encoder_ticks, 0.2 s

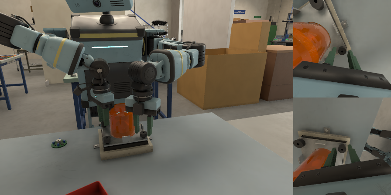R joints 127 21 -118 114 97 -64 156, 398 -69 75, -1 0 -100, -93 -36 1, 36. L joints 107 18 -94 82 -93 85 -153, 528 58 76, 0 0 -100, 62 79 0, 37. Torso joints 458. Base. Camera 1128 -97 404, -91 26 -31, 28 96 -1
3494,2283,704,3341,3152,1319,3828,36,3261,2248,982,2986,994,3010,306,37,458,0,0,2048

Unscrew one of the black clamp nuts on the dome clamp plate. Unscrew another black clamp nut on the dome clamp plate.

3488,2284,702,3340,3146,1324,3832,36,3257,2247,980,2985,990,3006,306,37,458,0,0,2048
